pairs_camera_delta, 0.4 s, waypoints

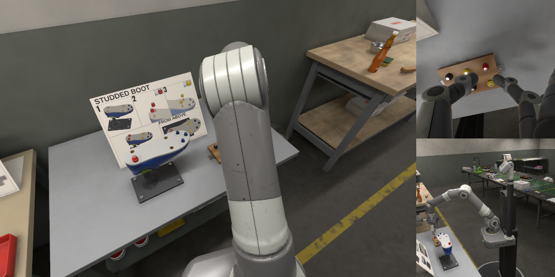R 126 -48 880, -1 70 71, 98 -12 13, 26, tips 0 -26 176, 30 122 159, 0 24 178, -30 119 162. Base. Head -14 46. Camera 693, 0 -70 -72

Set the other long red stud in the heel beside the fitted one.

position x=-1 y=+35 z=+36 rotation rx=+0.5 ry=+0.2 rz=+0.0 grip=-1 thumb thumb_x=+0 thumb_y=+0 thumb_z=+0 index index_x=+0 index_y=+4 index_z=-4 middle middle_x=+0 middle_y=+0 middle_z=+0 ring ring_x=+0 ring_y=+6 ring_z=-6 | base forward=+0 left=+0 turn_left=+0.0
